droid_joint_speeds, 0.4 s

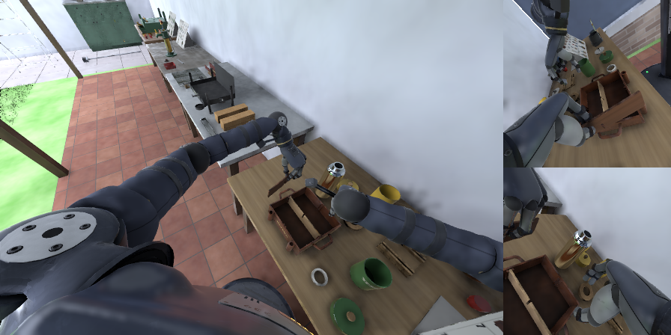R joints 66 37 -90 120 26 -97 98, 486 -127 187, 5 -6 -100, 96 -29 6, 53, tips 15 13 125, 24 81 126, 6 80 126, -10 40 66, -21 39 60. L joints 61 19 -61 62 95 -85 -78, 559 56 175, -3 -2 -100, 38 92 -3, 0, tips 15 -38 125, 24 -52 126, 7 -53 126, -10 -43 56, -22 -42 51. Torso joints 747. Base. Head 24 50. Camera 121 31 717, 59 26 -77, 40 -92 0

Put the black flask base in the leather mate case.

[0.28, 0.97, 0.21, 0.41, 0.56, 0.86, -1.12, 0.45, 0.000, 0.000, 0.000, 0.000, 0.000, 0.000, 0.000, 0.000, 0.000, 0.000, 0.000, 0.000, 0.000, 0.000, 0.000, -0.13, -0.41, -0.12, -0.06, -0.10, 0.04, -0.11, 1.00, 0.000, 0.000, 0.000, 0.000, 0.000, 0.000, 0.000, 0.000, 0.000, 0.000, 0.000, 0.000, 0.000, 0.000, 0.000, 0.000, 0.000, 0.000, 0.000, 0.00, 0.00]
